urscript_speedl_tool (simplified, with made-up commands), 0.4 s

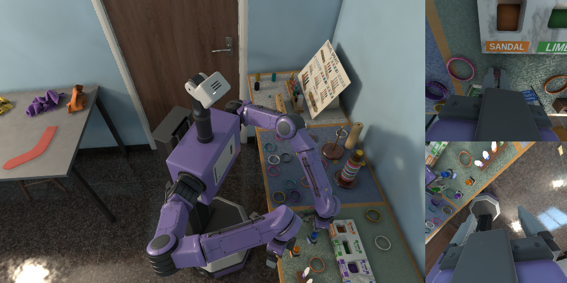R 128 949 320, 0 100 0, -46 0 -89, 94. L 354 1241 511, 0 100 0, -15 0 -99, 14. Base. Camera 1263, -7 77 64, 100 9 0

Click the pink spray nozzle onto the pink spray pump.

right: speedl(in_tool([0.000, 0.000, 0.000, 0.00, 0.00, 0.00]), a=5)
right: rq_move(0)
left: speedl(in_tool([0.015, -0.033, -0.206, 0.00, 0.00, 0.00]), a=5)
left: rq_move(255)
set_base([0.000, 0.000, 0.000])
